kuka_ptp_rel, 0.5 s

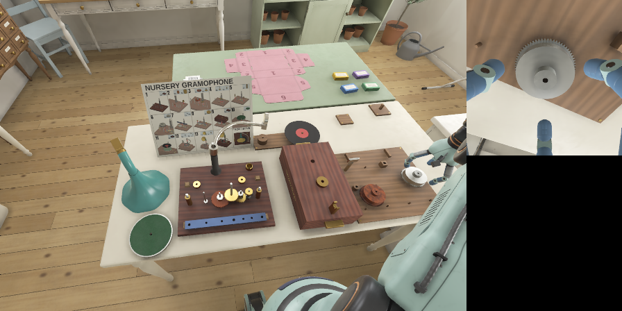R joints 55 66 51 5 60 -56, 371 -561 75, 0 0 -100, 100 -4 0, 88, tips 0 -52 147, 45 26 147, -45 26 146. Torso joints 304. Base. Head -8 54. Camera 42 200 759, 58 -8 -81, -14 -99 0

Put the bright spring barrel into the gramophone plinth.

PTP_REL {A1 -0.25, A2 3.94, A3 -1.90, A4 0.10, A5 -2.08, A6 0.03}
GRIP(88.8)
